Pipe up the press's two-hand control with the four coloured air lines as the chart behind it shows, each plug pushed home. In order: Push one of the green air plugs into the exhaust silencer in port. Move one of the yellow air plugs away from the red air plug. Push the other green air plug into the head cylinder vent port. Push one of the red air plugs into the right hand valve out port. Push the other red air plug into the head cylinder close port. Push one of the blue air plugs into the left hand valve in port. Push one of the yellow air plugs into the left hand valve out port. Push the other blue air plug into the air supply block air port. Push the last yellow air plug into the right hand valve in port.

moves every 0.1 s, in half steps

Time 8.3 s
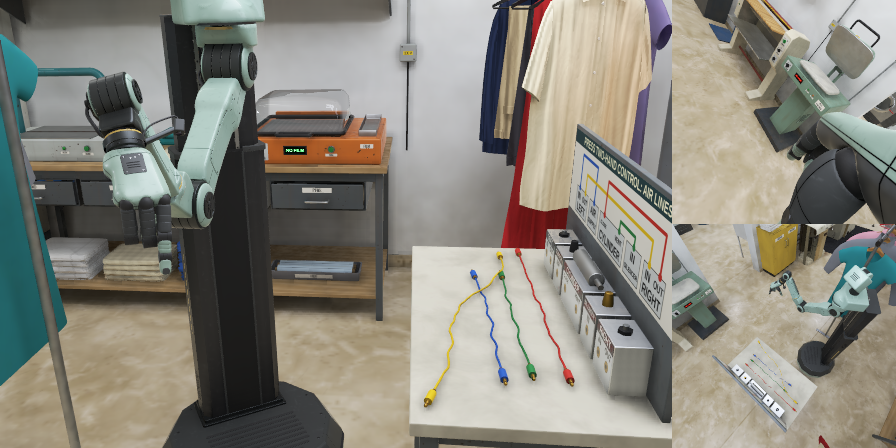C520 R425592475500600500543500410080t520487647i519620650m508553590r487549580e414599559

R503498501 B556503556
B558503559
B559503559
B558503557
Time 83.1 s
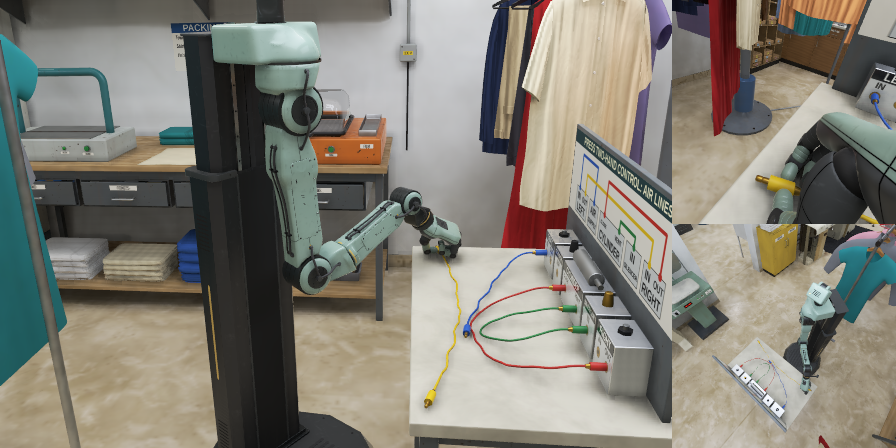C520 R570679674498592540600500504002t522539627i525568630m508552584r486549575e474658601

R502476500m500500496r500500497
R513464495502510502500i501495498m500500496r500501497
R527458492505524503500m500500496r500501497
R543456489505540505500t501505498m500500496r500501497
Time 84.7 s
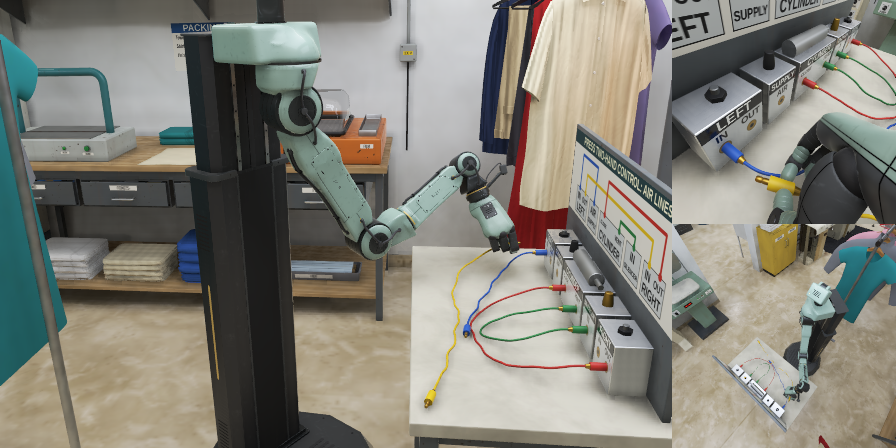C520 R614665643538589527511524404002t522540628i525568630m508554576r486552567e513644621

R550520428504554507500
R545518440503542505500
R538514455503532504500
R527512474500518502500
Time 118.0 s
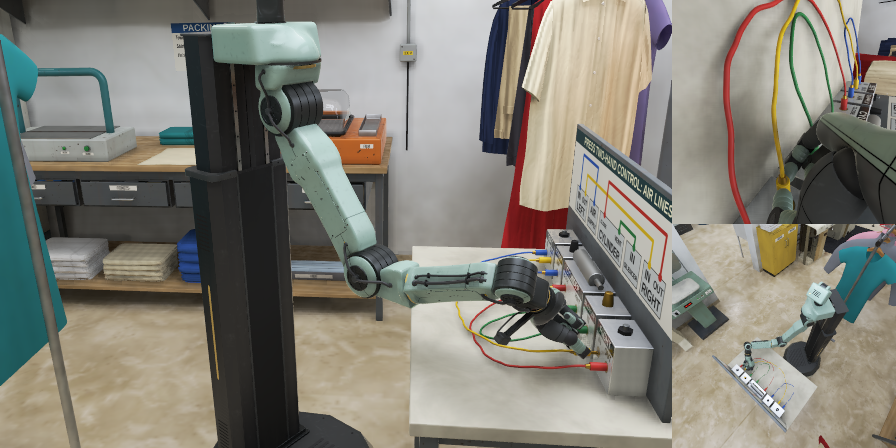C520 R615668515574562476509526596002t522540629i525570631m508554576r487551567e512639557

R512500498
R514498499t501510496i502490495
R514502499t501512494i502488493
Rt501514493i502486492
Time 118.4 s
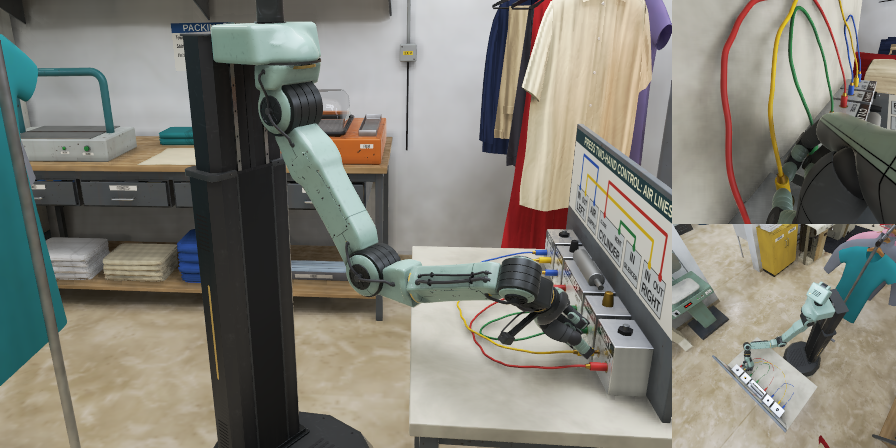C520 R616668514574562475510526596002t523540628i526569631m508554576r487551567e513638556

Rt502516492i502484491
Rt502518491i502483490
Rt502519490i503482489
R504500499t502520489i504481488
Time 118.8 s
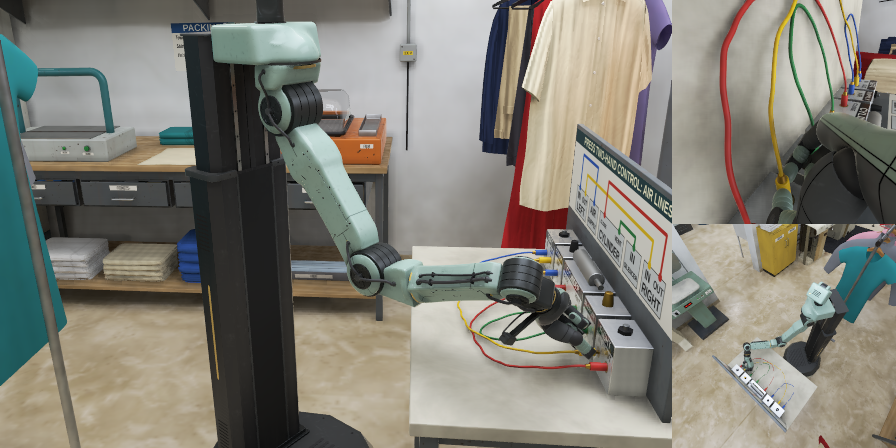C520 R617668515574562475509526596002t523540629i525569631m508554576r487551567e513638556

R506500499t502521488i504480487
R510500498m500500499
R514500497
R516500497
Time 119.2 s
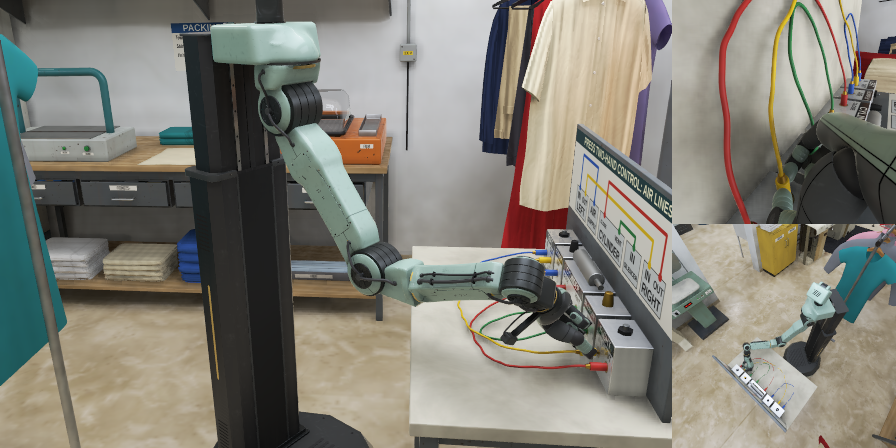C520 R617668514574563476509526596002t523540628i525569630m508554575r487551567e514638556

R518500496
R520500496
R522500496
hold
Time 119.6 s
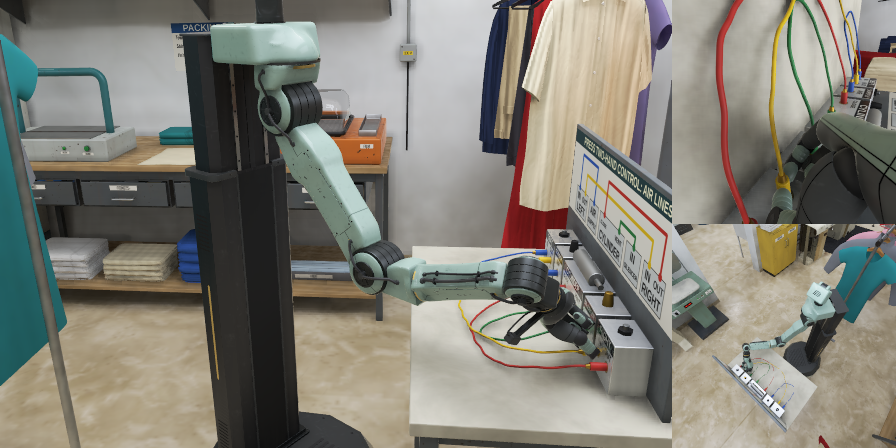C520 R619667514574563476509526596002t523540628i525570630m508554575r487551567e515637556

hold
R509502496
R504502499
R500502500
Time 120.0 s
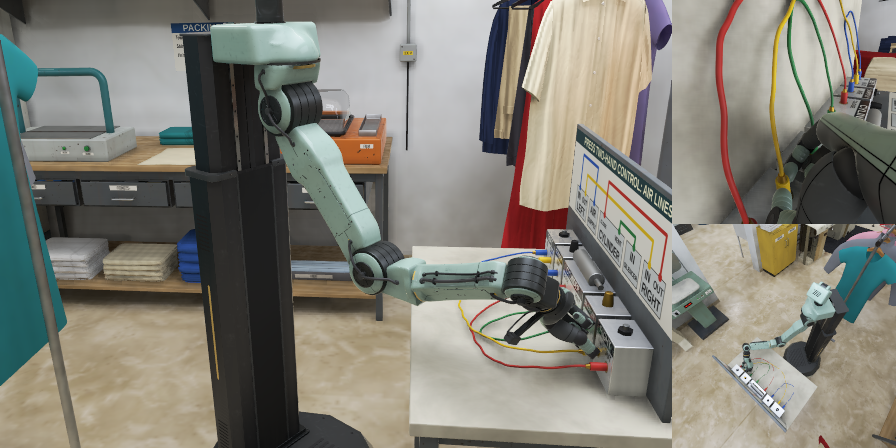C520 R619667514574562476509526596002t523540628i525569630m508554575r487551567e514637556

R494502501
hold
hold
R496502501
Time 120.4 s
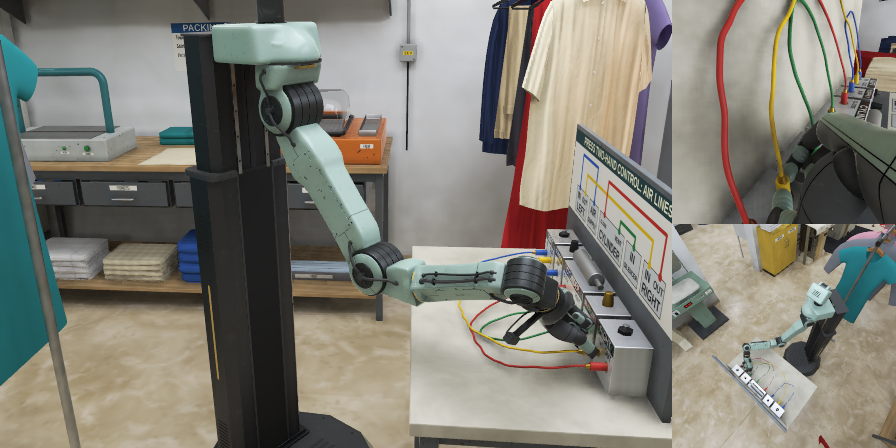C520 R618667514574562475510527596002t523540629i525569631m508554575r487551567e514637556

hold
Rt502517491i503484491
R498502500t501506497i501494497
R500502500t500499500i501500500
Ri500501500
R500500500t500499500
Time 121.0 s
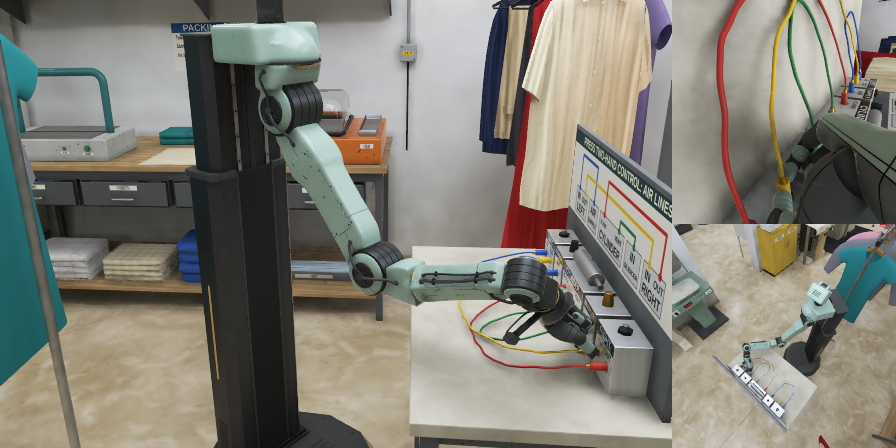C520 R618668514574562476509526596003t522539629i525570631m508554575r487551567e514637556

R500498500t500499500i499501500
R502496500t501497500i500503500
Rt500493500i499509499m500499504r500499503
R500498500m500499507r500497507
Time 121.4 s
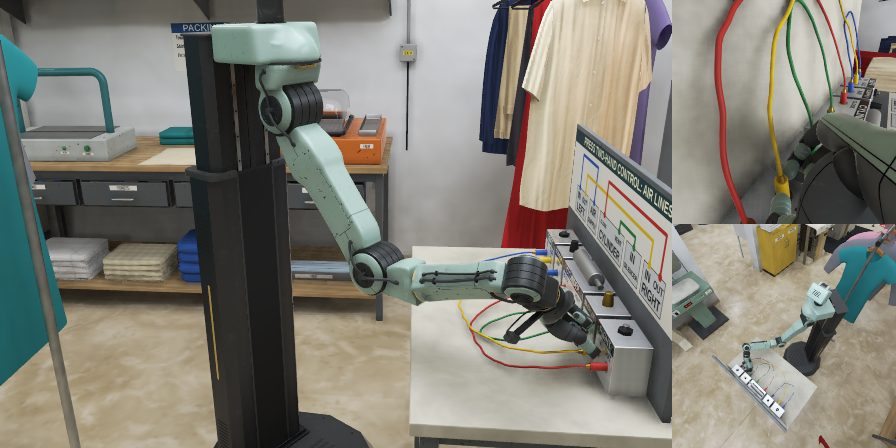C520 R619667514574562476509526596012t523534629i524577630m508553578r487550569e514637556

Rt499498500i499505500m500501508r500497508
Rt500501500i500501500m500500507r500499507
R498496498t500499500i500502500m500500506r500500505
R494482499t500494500i499506500m500499505
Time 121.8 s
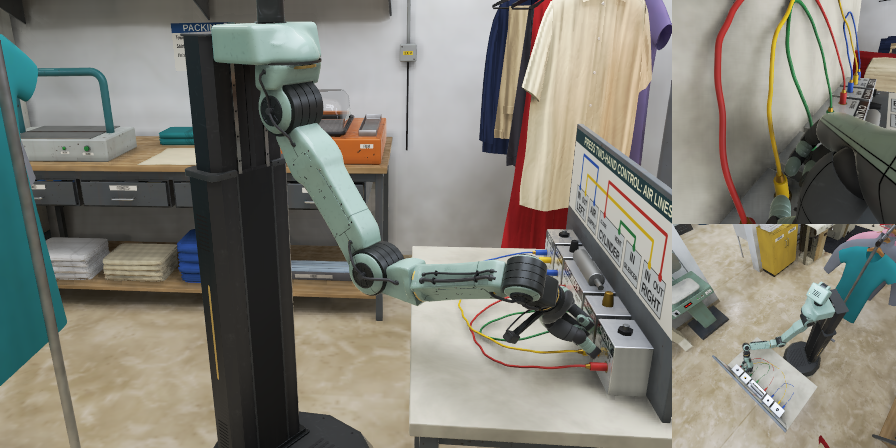C520 R618666514574563476509526596016t522532629i523581630m508553587r487548578e514637556

R484466503500502502500t500491502i499508500r500500502
R465458507505508503500t500494500
R445458509509512502500
R429460513511516504500
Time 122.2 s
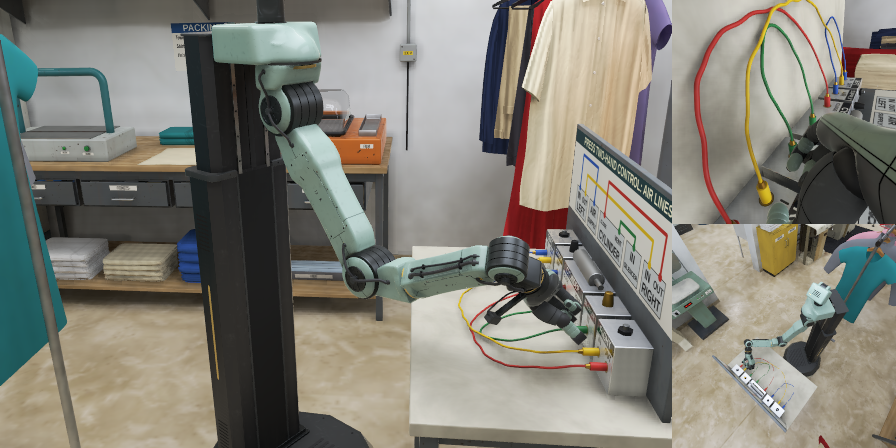C520 R611659515572564474514524596026t522525629i522588630m508552589r487548580e510640557

R419460513511520504500
R415464514513522505500
R413464516513522505500
R415464516513522505500
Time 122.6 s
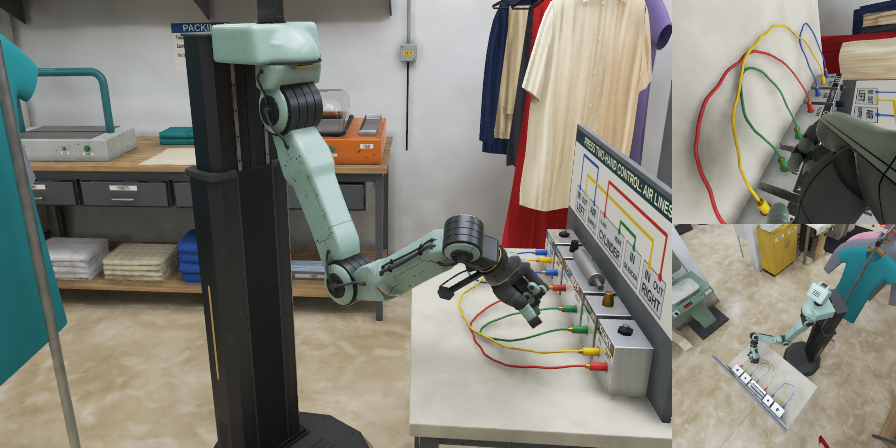C520 R589649518564570468531515594026t522525629i522588630m508552589r487548580e500646562

R417466513513520505500
R425468512513518505500
R437474509511516506500
R453480508509512504500
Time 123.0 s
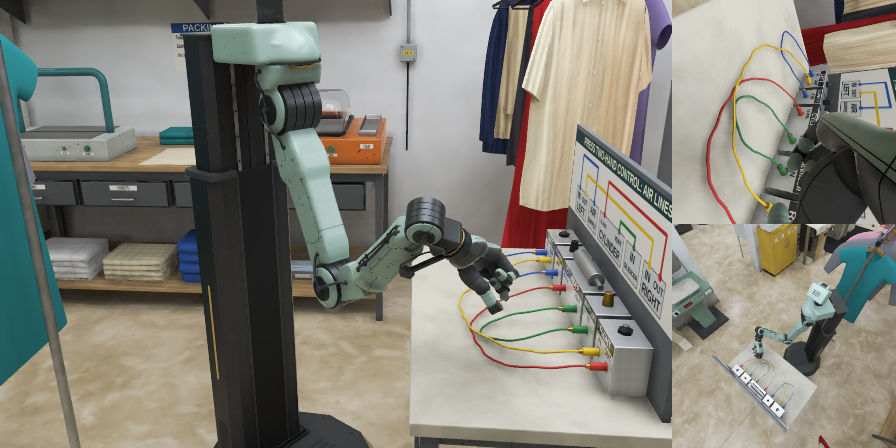C520 R574643520557575466543509590026t522525629i522588630m508552589r487548580e493649564

R466486505507508503500
R482494504
hold
hold
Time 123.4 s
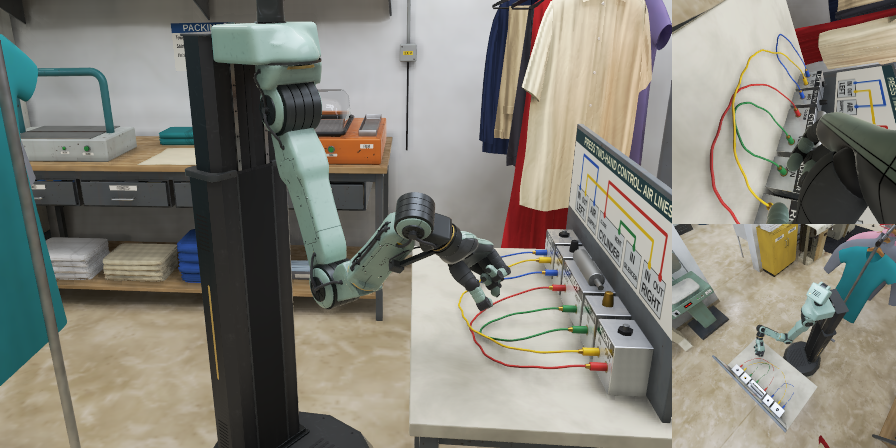C520 R570641521556576466545507589026t522525629i522588630m508552589r487548580e492650564

hold
R500500500500502500500
hold
R500500500500500500500
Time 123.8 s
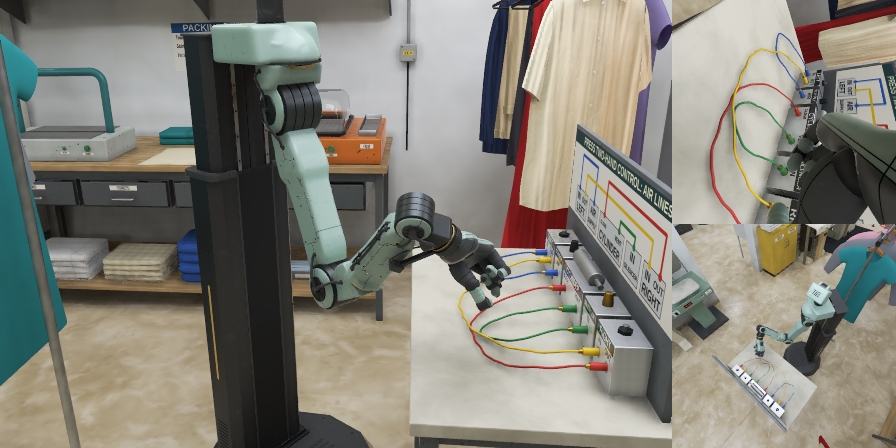C520 R570642521555576466546507589026t522525629i522588630m508552589r487548580e492650564

hold
hold
hold
hold
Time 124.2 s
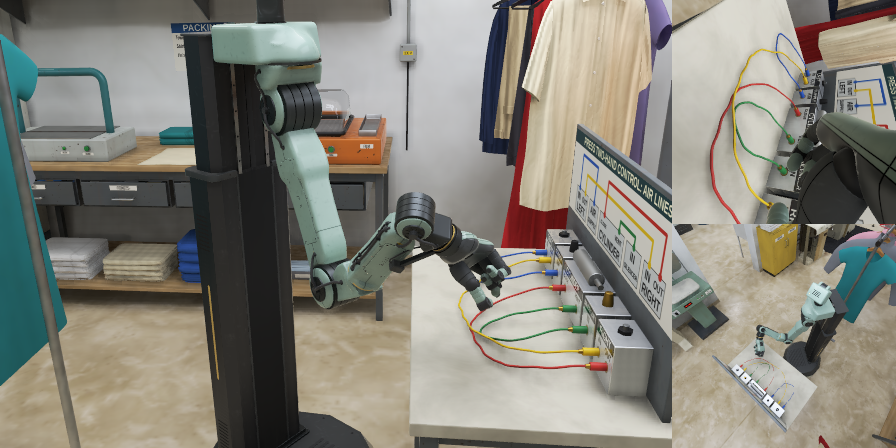C520 R570642521555576466546507589026t522525629i522588630m508552589r487548580e492650564

hold
hold
hold
hold
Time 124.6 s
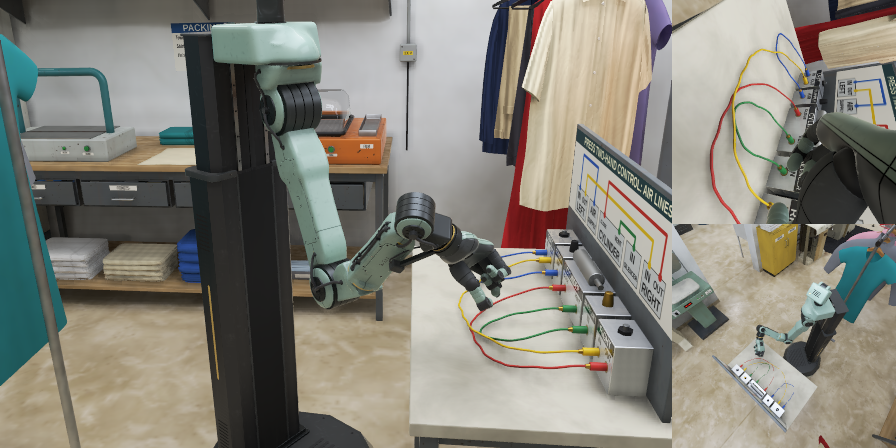C520 R570642521555576466546507589026t522525629i522588630m508552589r487548580e492650564

done
